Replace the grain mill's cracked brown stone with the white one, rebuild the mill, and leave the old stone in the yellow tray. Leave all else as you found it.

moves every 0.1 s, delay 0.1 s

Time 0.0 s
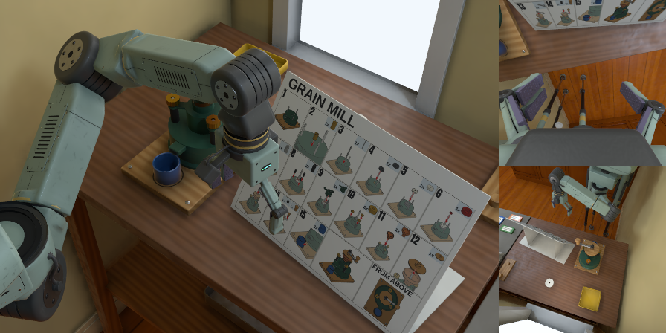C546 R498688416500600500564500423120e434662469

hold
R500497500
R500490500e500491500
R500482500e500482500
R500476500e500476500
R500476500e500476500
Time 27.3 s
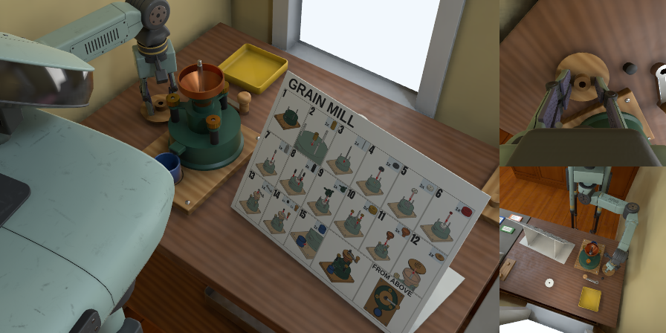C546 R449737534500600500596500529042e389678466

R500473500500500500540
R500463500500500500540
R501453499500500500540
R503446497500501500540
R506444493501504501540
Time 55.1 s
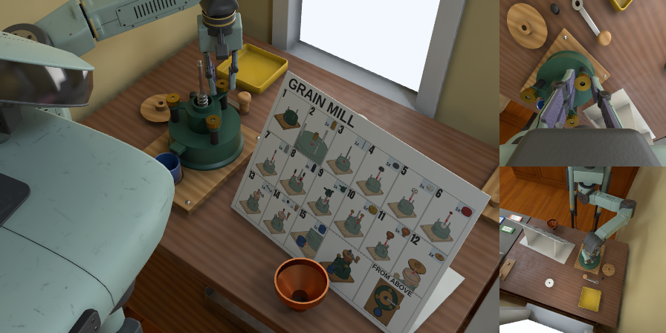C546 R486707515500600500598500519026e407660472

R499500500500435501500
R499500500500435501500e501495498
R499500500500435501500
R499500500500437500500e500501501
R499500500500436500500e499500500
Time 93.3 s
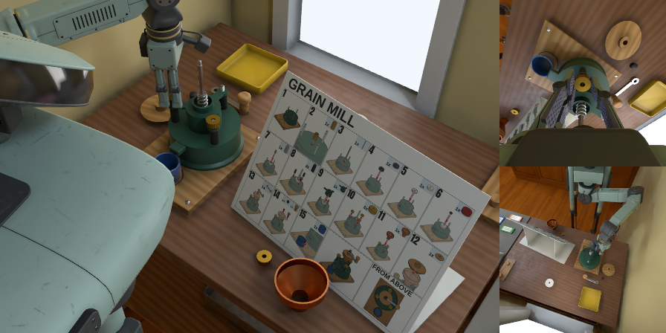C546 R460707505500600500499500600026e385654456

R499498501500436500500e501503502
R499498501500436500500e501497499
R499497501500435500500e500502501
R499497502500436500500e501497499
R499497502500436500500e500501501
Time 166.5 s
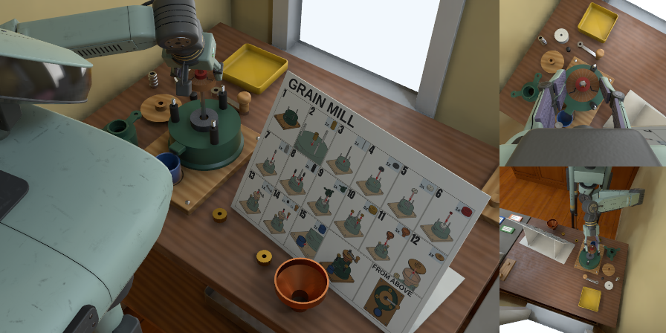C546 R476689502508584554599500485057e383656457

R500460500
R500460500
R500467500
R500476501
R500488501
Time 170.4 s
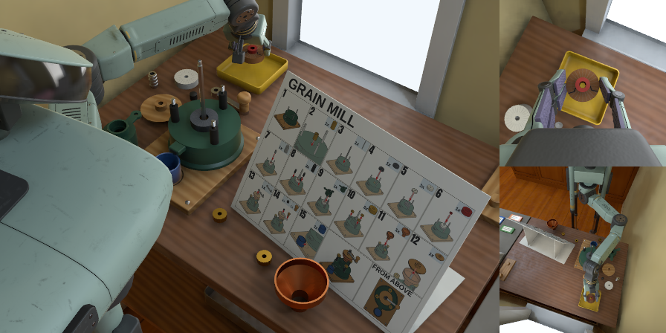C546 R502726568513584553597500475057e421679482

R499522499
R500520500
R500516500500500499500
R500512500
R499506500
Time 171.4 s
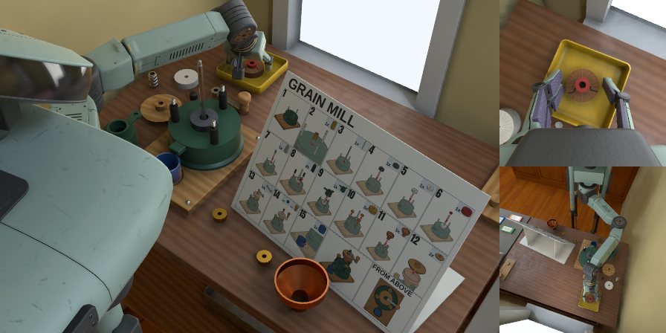C546 R501737568514584553597500475070e420684482

hold
R500494500
R500486500500500500466
R500475500e501491500
R499468500498500501500e504488500
R500463500495500502500
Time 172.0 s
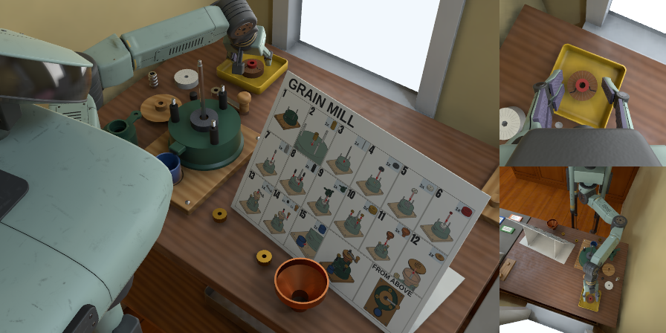C546 R501732568514584553597500475063e420682482

R500463500491500503500
R501469499487500503500
R500481499485500504500
R501493500486500503500
R501502502489500503500
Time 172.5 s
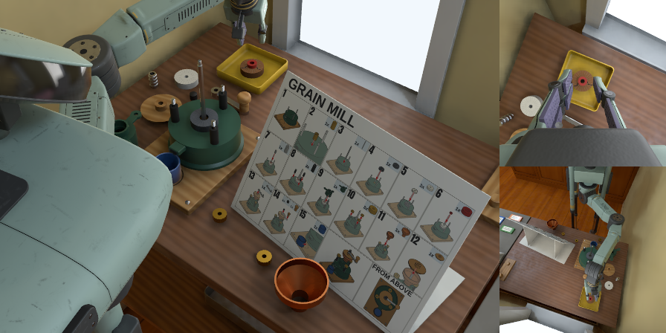C546 R501716568510592537597500475036e431673483

R501509503493500502500
R501512504
R500510503
R500505502500500500500
hold
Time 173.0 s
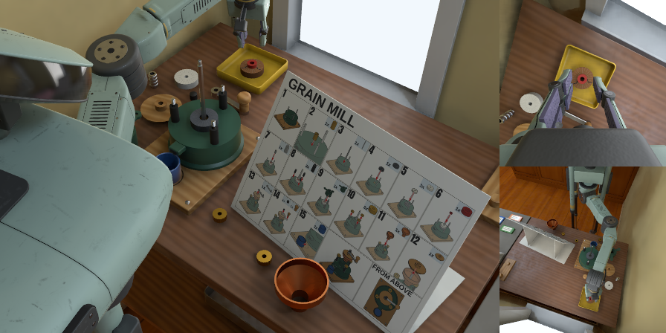C546 R502719569507596527597500475036e441674484

hold
hold
R500508500
R499518500500500501500
R499527500
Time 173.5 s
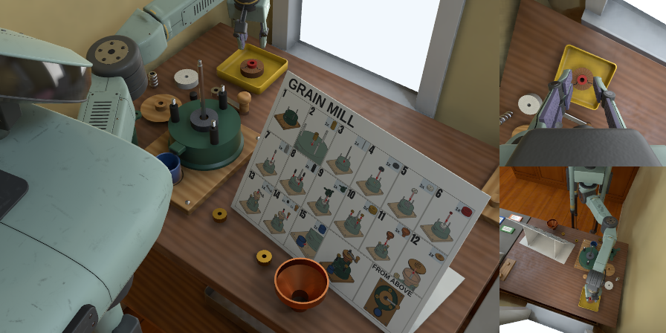C546 R502722569507596527597500475036e441675484

R499529500
R500525499
R500518499
R500509500
hold
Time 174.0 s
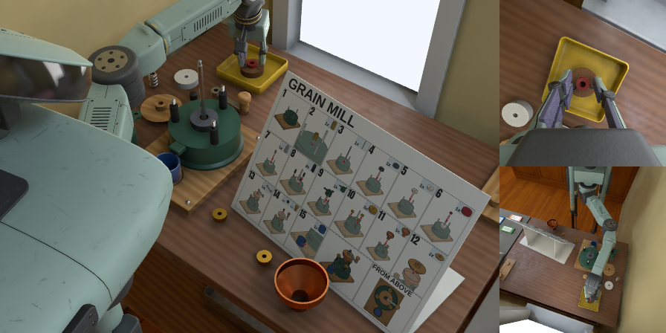C546 R501733569506596527597500475036e439681484

R500500500
R500499500500500500481
hold
hold
hold
hold
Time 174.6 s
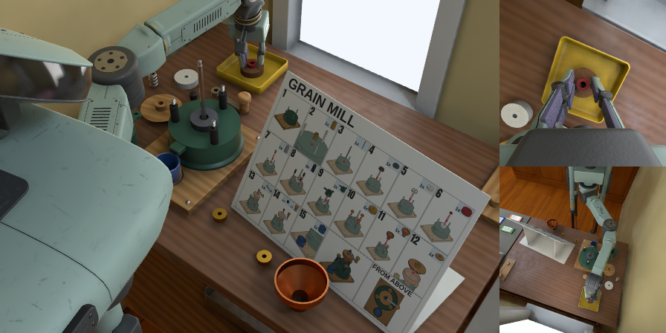C546 R501733569506596527597500475025e439681484

hold
hold
hold
R500494500
R500487500
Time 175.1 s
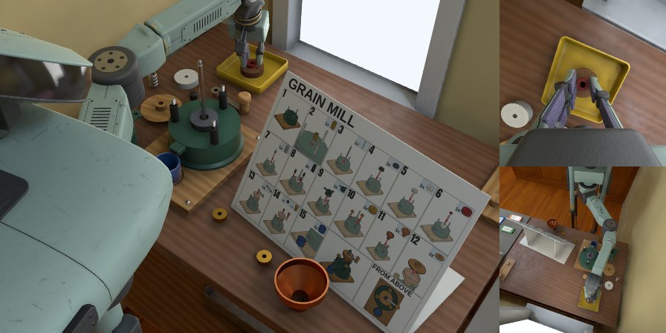C546 R501733569506596527597500475022e439681484

R497478499
R492475498500499500500
R477477496500496500500
R464484492500494500500
R452488491500493500500
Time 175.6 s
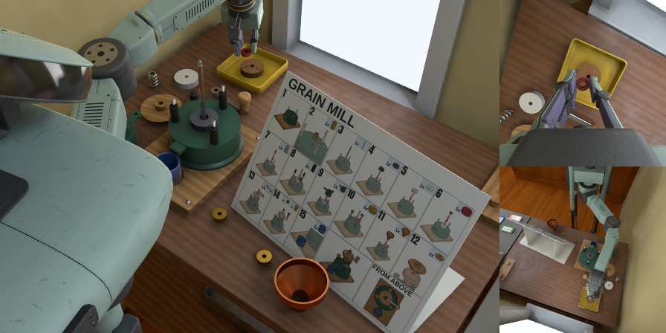C546 R496723568505596527598501478022e436676484

R449491489499493500500
R446492489499492500500
R449493489499492500500
R454498490499493500500
R465504492499494500500
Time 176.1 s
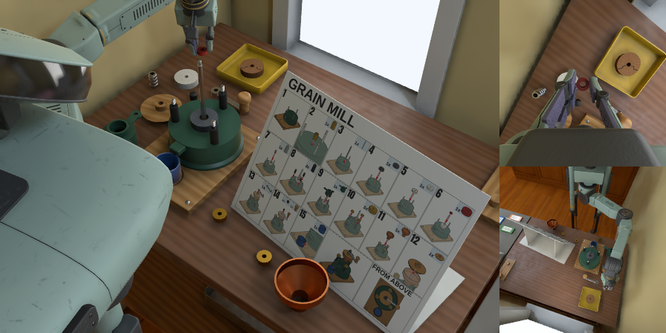C546 R470718563502596528600500491022e412673479

R479511496
R490514498
R497511500
R499505500
R500501500
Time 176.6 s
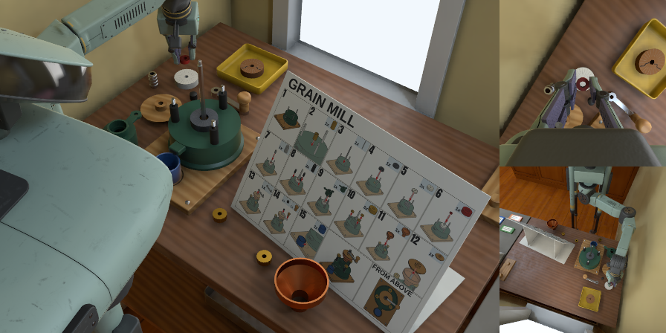C546 R462723561501596527600500495022e403675476

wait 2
R500508500e499507500
R500516499e497513500
R500523500e497514500
R500522500
R500519500
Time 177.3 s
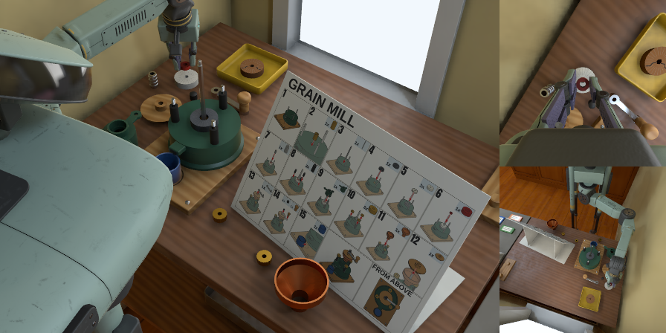C546 R462729561501596527600500495022e402678476

R500512500
R499507500
R499503500500500500514
R500501500
hold
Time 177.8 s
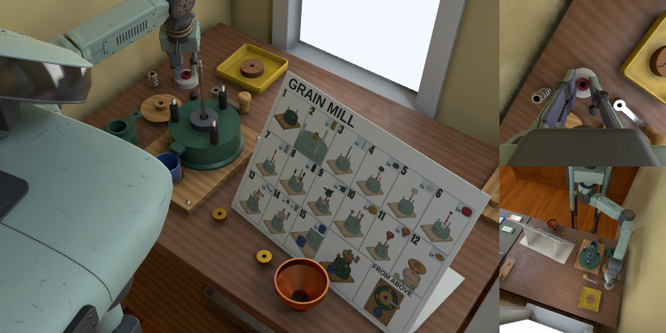C546 R462734561501596527600500495023e402681476

hold
hold
hold
R500492498501499499534
R500485496
R500482495504497500500
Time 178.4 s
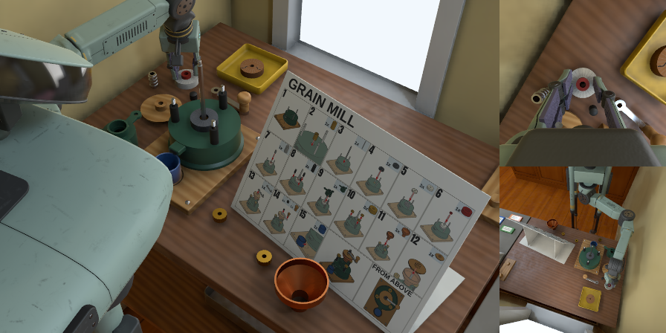C546 R462734561501596528600500496036e402681476

R500485497508495500500
R500490499513493500500
R500496501516491501500
R501503501515491501500
R501508501512493501500
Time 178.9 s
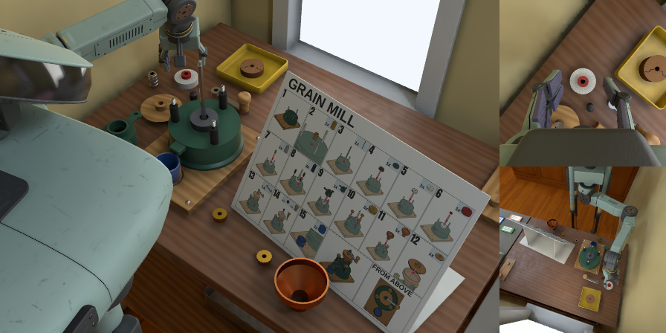C546 R462728559497590543600500506070e396677472

R500516501508495501500
R500522501
R500522500501499500500
R500516500501500500478
R500508499
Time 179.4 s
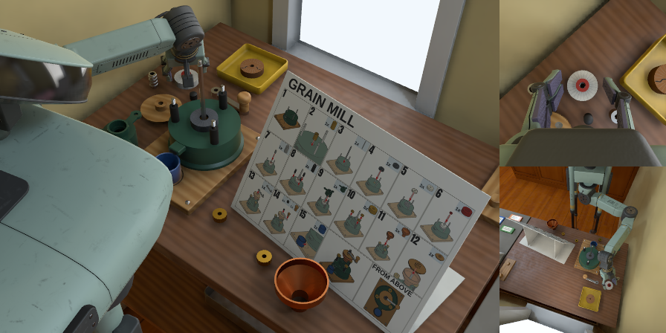C546 R462735560493584554599500514070e395680472

R500502500
R500500500
hold
hold
hold
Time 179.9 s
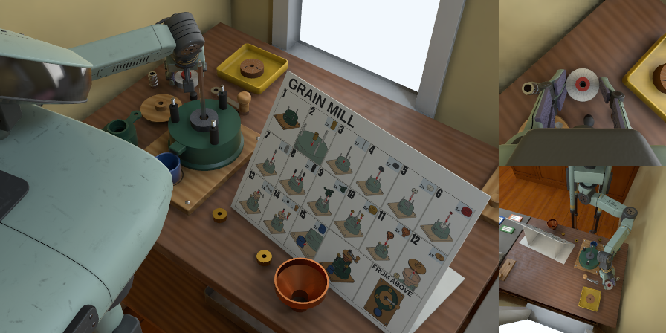C546 R462738560493584554599500513056e394681472

hold
hold
R500500500500500500490
hold
hold
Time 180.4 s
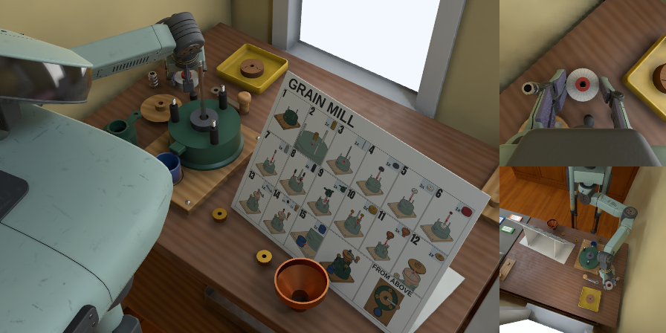C546 R462738560493584554599500513056e394681472

hold
hold
R500494500
R500486500e499496499
R500473499e501491500
R500464498
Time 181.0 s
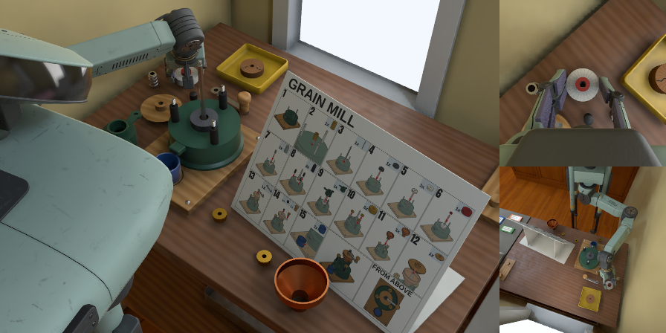C546 R462734560493584554599500513056e394680472

R501454493
R503449488499501500500
R505446481499502500500
R507449475500502500500
R508453468500502500500
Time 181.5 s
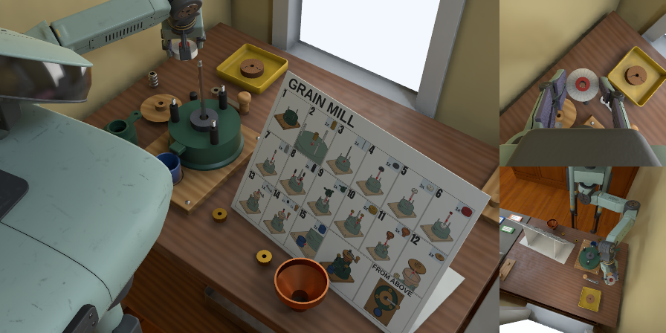C546 R463710554494584554599500512056e394669469

R509457463500503500500
R510460459500503500500e493481488
R511462457499503500500
R510464458499503500500
R511463457499504500500
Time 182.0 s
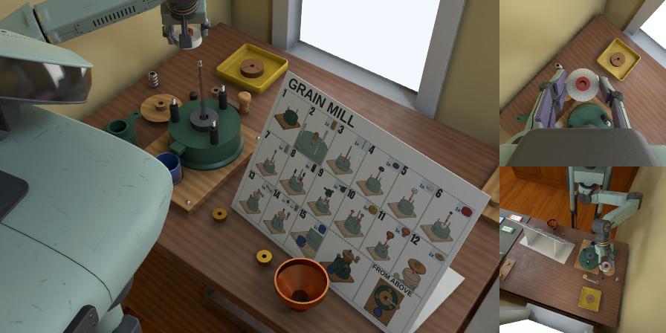C546 R468689534497584555600500507056e390658463

R510463456500503500500
R511463457499503500500
R510464459499503500500
R510465459499503500500
R509474465500503500500
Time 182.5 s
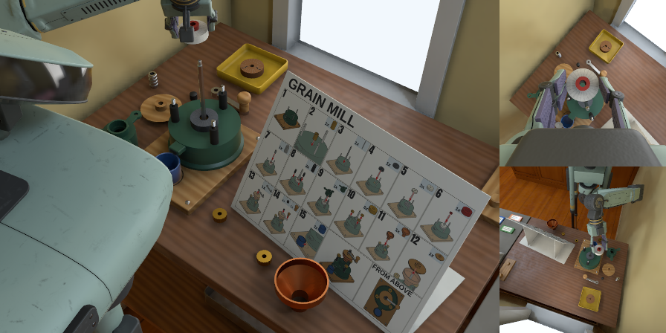C546 R473670513500584555600499501056e390647457

R507485472
R504499483
R502508492
R501509498499501500500
R501505500
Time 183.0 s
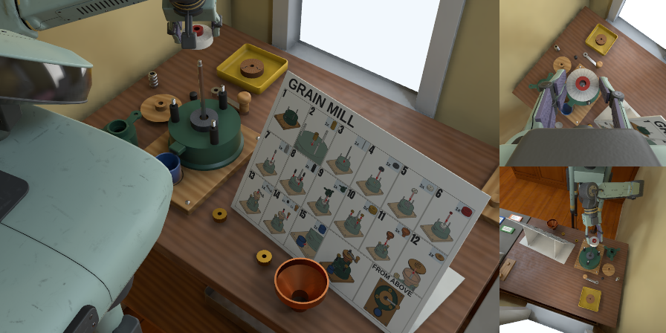C546 R476667502501584555600500499056e390643455

R500502500
hold
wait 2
R500501499
R500503499
R500505499500499500500
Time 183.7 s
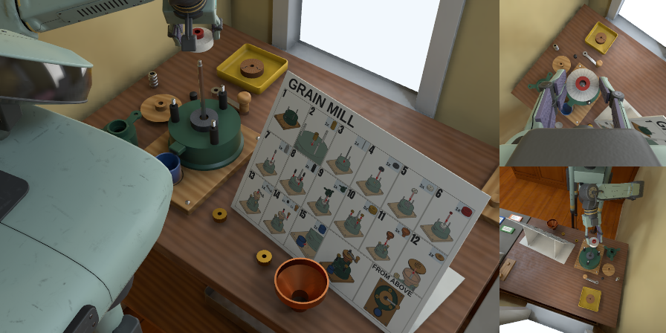C546 R476668502501584554600500498056e390644455

R500505499
R500505499500499500500
R500505499
R500506499
R500506500
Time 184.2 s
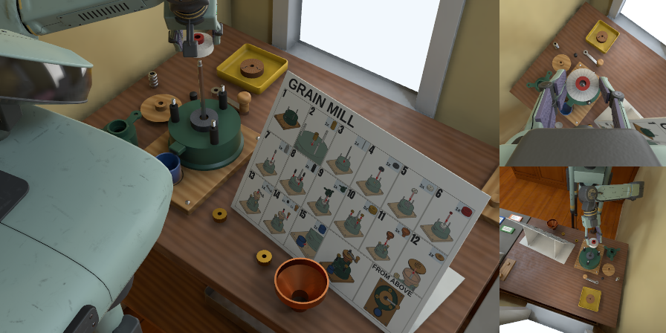C546 R476671502501584554600500499056e390644455

R500506500
R500506500
R500506500
R500506500
R500506500
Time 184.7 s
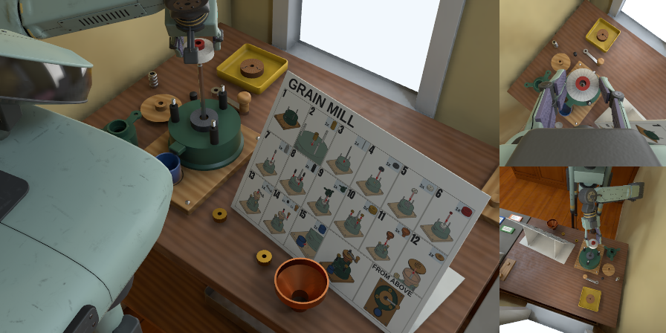C546 R476674502501584554600500499056e389645456

R500505500
R499505500
R499506500
R500506500
R500506500
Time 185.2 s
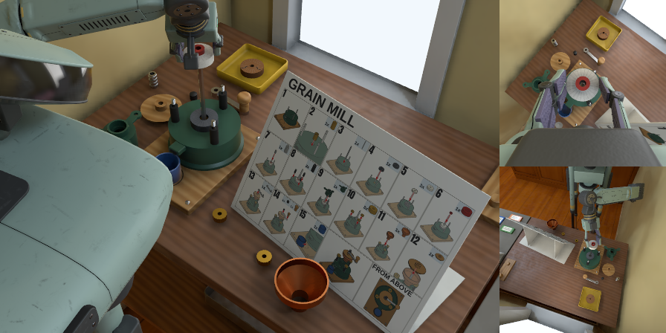C546 R476677502501584554600500499056e388647456

R500505500
R500506500
R500506499
R500506499
R500505500
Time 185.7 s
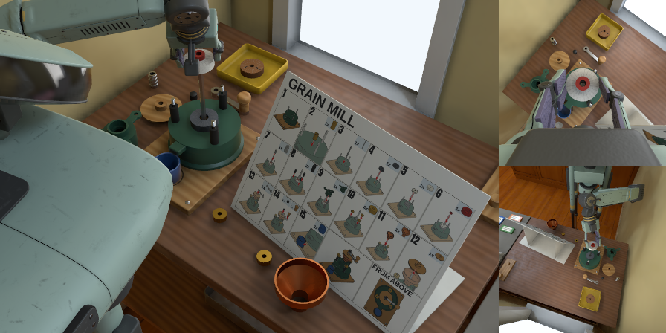C546 R476680502501584554600500499056e388648456

R500505500
R500506500
R500506500
R500506500
R500505500
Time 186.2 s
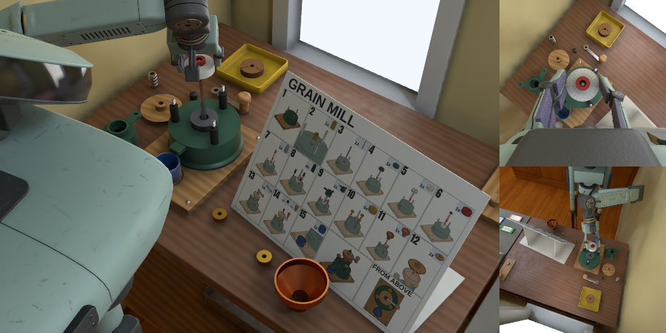C546 R476683502501584554600500500056e387649457

R500504500
hold
hold
hold
R500506500
R500514500e499507503
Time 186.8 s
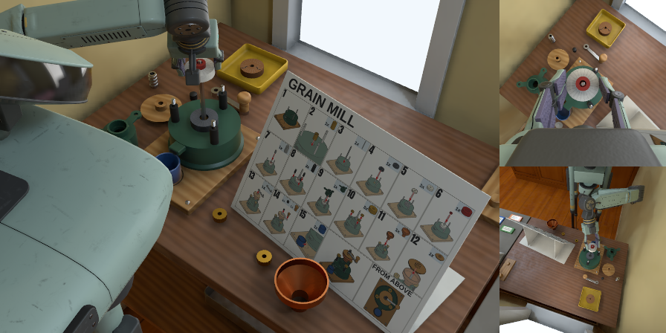C546 R476685502501584554600500499056e387650457

R500524500e498512505
R500531500
R500535500
R501534500
R501534500
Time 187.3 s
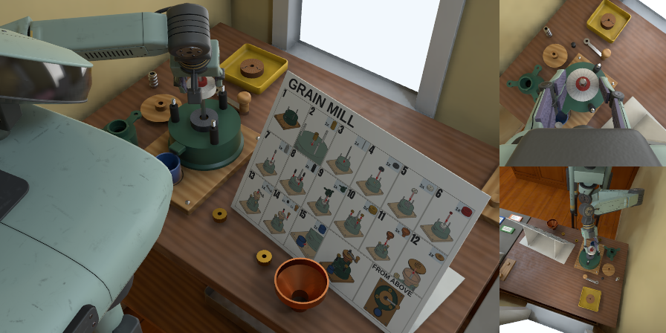C546 R476698502500584554600500500056e386655459

R500532500
R500525500
R500517500
R500511500
R500509499
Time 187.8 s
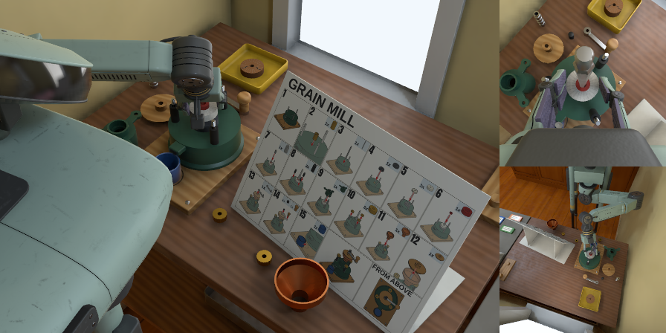C546 R476712502501584554600500499056e386660461

R500505500
hold
R500501500
hold
R500501500500500500500
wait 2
R500500500
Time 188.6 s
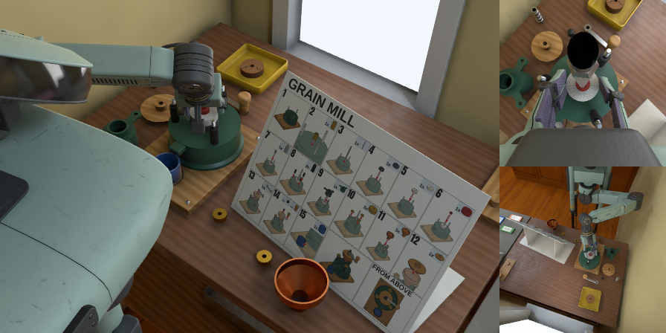C546 R476714502500584554600500499056e386661461

R499500499
hold
R500500499500500500515
hold
hold
hold
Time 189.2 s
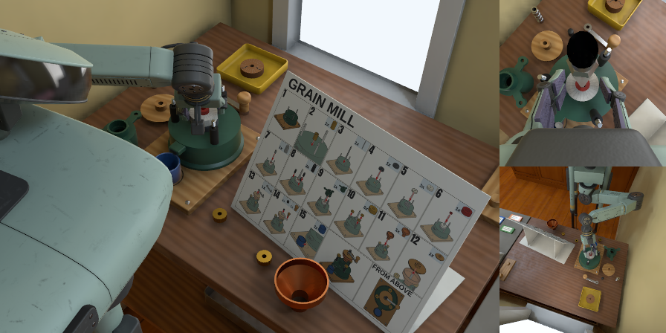C546 R476714502500584554600500499062e386661461

hold
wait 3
R500494500
R500486500500500500463
R500476500
R500468502500499500500
